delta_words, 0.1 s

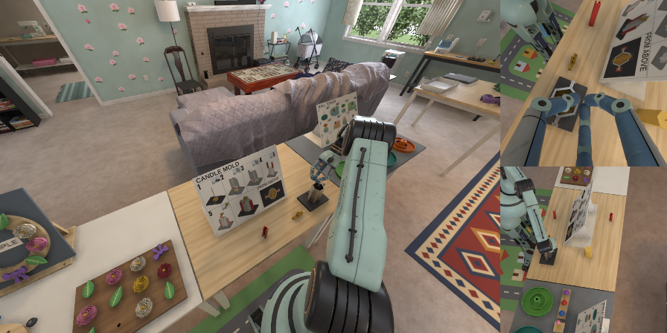R 316 635 547, -49 79 -37, -47 12 87, 7, tips 0 -14 145, 9 5 144, -8 7 146. Base. Camera 784, 0 71 70, 100 0 0

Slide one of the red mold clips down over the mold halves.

R left 36 up 14 near 31 ccw 1 tipright 3 open 18t500491501i511507502m487506500 B500500500
